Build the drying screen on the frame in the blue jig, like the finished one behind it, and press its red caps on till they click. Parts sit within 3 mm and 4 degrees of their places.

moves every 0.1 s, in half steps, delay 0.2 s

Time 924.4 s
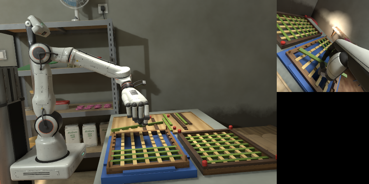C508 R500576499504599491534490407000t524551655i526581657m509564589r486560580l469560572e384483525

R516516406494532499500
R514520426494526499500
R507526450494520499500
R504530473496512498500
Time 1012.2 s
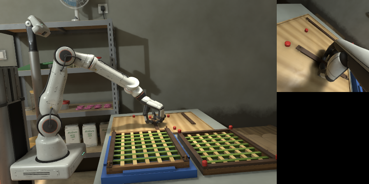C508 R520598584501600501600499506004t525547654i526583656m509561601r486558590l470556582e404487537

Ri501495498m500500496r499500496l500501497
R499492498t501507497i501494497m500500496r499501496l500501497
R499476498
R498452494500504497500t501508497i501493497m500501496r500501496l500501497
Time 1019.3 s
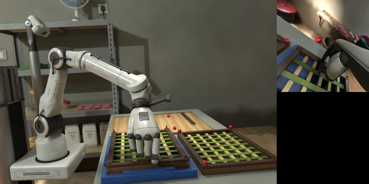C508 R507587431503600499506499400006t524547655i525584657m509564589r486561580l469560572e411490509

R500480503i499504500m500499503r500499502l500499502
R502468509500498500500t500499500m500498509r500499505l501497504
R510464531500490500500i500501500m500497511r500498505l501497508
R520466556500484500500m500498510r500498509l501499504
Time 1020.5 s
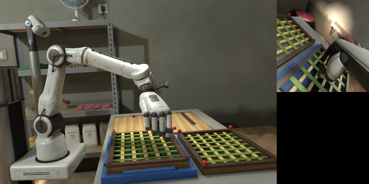C508 R521577468502600498536498407010t524545654i525589657m509562605r486558593l469557582e405487520

R539498600502476499500
R538500599503476500500
R538500601503474500500
R539500603503474497500
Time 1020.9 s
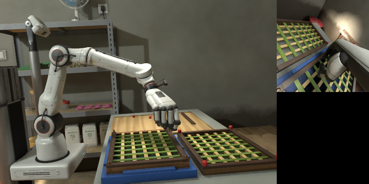C508 R531576493502600498555498417010t524545654i525589657m509562605r486558594l470556584e407488524

R538498601503476497500
R538498599503476500500
R540498602503474500500
R539500600502474499500
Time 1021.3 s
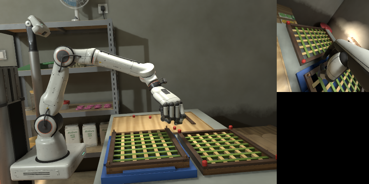C508 R539577516502600499570498428010t524545654i525589657m509562605r486558594l470556584e411489528

R538498599502476499500
R538498601502476499500
R539498600503476497500
R539500600503476497500
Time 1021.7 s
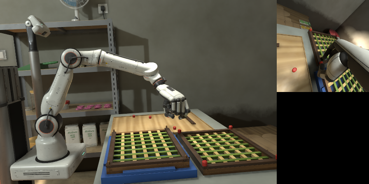C508 R547577536501600499581498441010t524545654i525589657m509562605r486558594l470556584e418492533

R538498599502476499500
R538498599503474500500
R539498600503474500500
R539500600503476497500
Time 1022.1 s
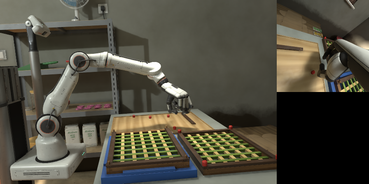C508 R557577561501600499591499459010t524545654i525589657m509562605r486558594l470556584e426498540

R538500599503476497500
R539502597502476499500
R541508599503476497500
R539514597503476497500
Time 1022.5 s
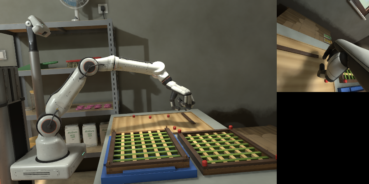C508 R565577584501600499597499477010t524545654i525589657m509562605r486558594l470556584e435507548

R538522593503476497500
R534534588503476497500
R529548569503478497500
R521552547503482497500
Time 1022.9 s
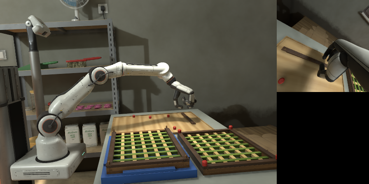C508 R572581603501600500600499493010t524545654i525589657m509562605r486558594l470556584e446522557

R513548525503488497500
R506540508502494499500
R502520496
hold
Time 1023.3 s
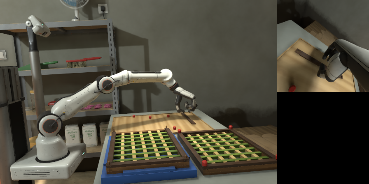C508 R576592613501600500600499505010t524545654i525589657m509562605r486558594l470556584e449530560

hold
R499496498502500499500
hold
R499498498
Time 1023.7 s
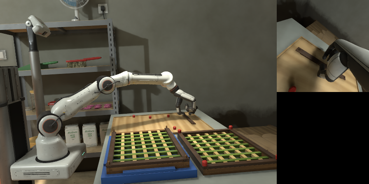C508 R576594613502600500600498505010t524545654i525589657m509562605r486558594l470556584e449529559

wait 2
R497498497
hold
R499496496
hold
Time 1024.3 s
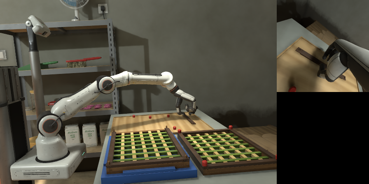C508 R576594612502600500600498505010t524545654i525589657m509562605r486558594l470556584e449529559

hold
hold
R496508498
R494516499
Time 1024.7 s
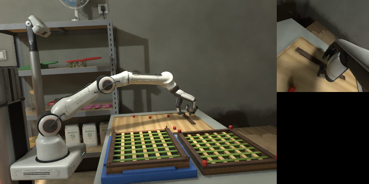C508 R576594612502600501600498505010t524545654i525589657m509562605r486558594l470556584e449529559

R496516498
R499510498
R499506498
hold
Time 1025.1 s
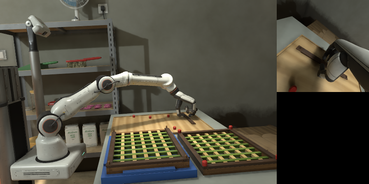C508 R576598612502600500600498505010t524545654i525589657m509562605r486558594l470556584e449529559

hold
Rt500502500i500497500
Rt500504500i500495500
Rt500504500i500495500
Rt500504500i501494500
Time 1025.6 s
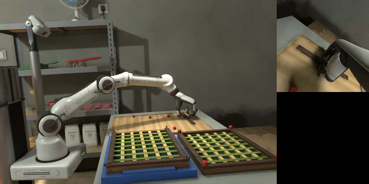C508 R576598612502600500600498505006t524547655i525587657m509562605r486558594l470556584e449529559

Rt500498500i500499499
Rt501501499i501497498m500500499r500500499l500500499
Rt501504497i501495496m500500495r500500496l500500496
Rt501507497i501493497l501500496
Rt500505498i500496498m500500495r499500496l501501496
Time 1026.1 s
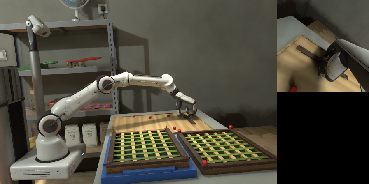C508 R576598612502600500600498505004t525548654i526584656m509562604r486558593l470556583e449529559

Rt501506498i501494498m500500495r499500496l501501496
Rt501507498r500500496
Rt501507497m500500496r500501496l500501497
Ri501493498m500500496r500501496l500501497
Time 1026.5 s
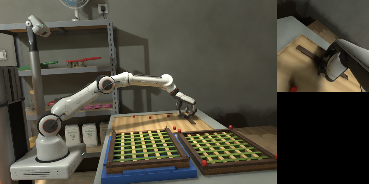C508 R576598612502600500600498505003t525548654i526583656m509562597r486557587l470557578e449529559

R497496497
R497482497t501508497m500500496r500501496l500501497
R497466497
R495444494500508497500m500501497r500501497l500501498
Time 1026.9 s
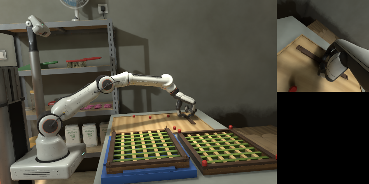C508 R576597612502600500600498505003t525548654i526583657m509562593r486558583l469558575e449528559

R487434487500516497500
R472432469499524498500m500502498r499502498l500501499
R458436449499532498500
R445450437499536496500
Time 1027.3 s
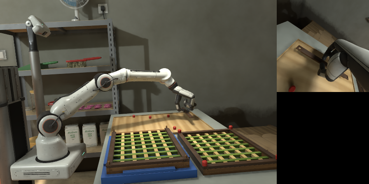C508 R573584609503600501600497494004t525548655i526583657m509563590r486559580l469559573e445522558

R438464429497536497500
R435478424496536498500
R435488424496536498500
R432496424496536498500
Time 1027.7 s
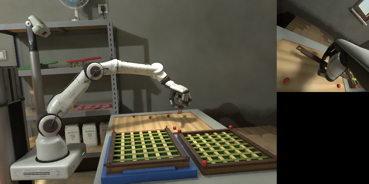C508 R559576592507600499593493464004t525548655i525583657m509564589r485560579l469560572e432506552

R435498424496536501500
R435498424496536501500
R433498423494536499500
R435498424494536499500
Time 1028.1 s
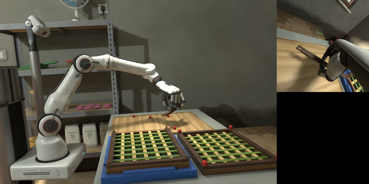C508 R545576575508600497580491441004t525548655i525583657m509564589r485560579l469560572e421497547

R433500423494538499500
R435500424496536501500
R433498423496536501500
R436498423493536501500
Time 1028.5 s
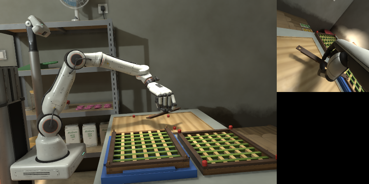C508 R533576561509599493563489423004t525548655i525583657m509564589r485560579l469560572e413491542

R436500423494538502500
R436500423496538501500
R436500423496538501500
R437502425494536502500
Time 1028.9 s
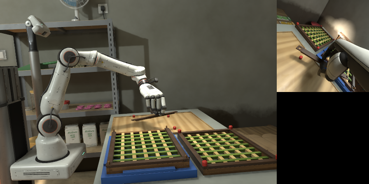C508 R518576542507599488536487408004t525548655i525583657m509564589r485560579l469560572e406488538

R437504427494536502500
R442506434494532502500
R454510445494526502500
R468516462497520503500
